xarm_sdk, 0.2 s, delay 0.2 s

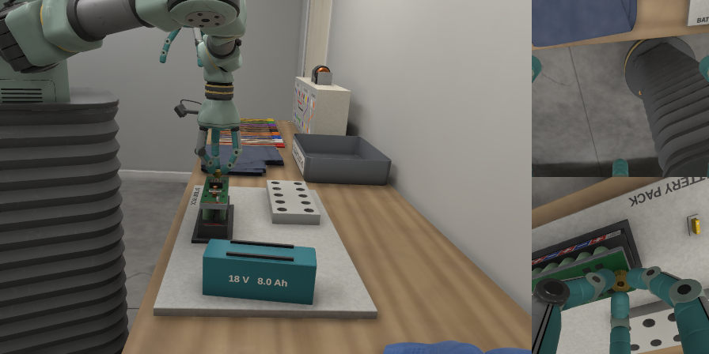R 382 -265 122, 0 0 -100, 96 28 0, 14, tips 0 -14 147, 13 7 147, -14 8 147. L 440 103 331, 0 0 -100, 0 -100 0, 142, tips 0 82 147, 71 -41 147, -71 -41 147. Base. Camera 60 -1074 379, 46 83 -30, 88 -47 6
right.set_servo_cartesian([381.8, -264.8, 121.8, -179.9, -0.1, 106.5])
right.set_gripper_position(82)
right.move_thumb(0.0, -14.0, 146.7)
right.move_index(13.0, 7.4, 147.3)
right.move_middle(-13.5, 7.5, 147.0)
left.set_servo_cartesian([440.3, 103.2, 330.5, -180.0, 0.1, 0.0])
left.set_gripper_position(850)
left.move_thumb(0.0, 82.0, 146.6)
left.move_index(71.1, -41.0, 146.5)
left.move_middle(-71.1, -41.0, 146.5)
base.move(0.0, 0.0, 0.0)

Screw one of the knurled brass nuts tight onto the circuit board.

right.set_servo_cartesian([381.6, -264.9, 120.8, -179.9, -0.2, 105.2])
right.set_gripper_position(0)
right.move_thumb(0.0, -8.7, 144.0)
right.move_index(4.5, 2.5, 142.8)
right.move_middle(-4.9, 3.1, 142.5)
left.set_servo_cartesian([440.3, 103.4, 330.4, -180.0, 0.2, 0.0])
base.move(0.0, 0.1, 0.0)
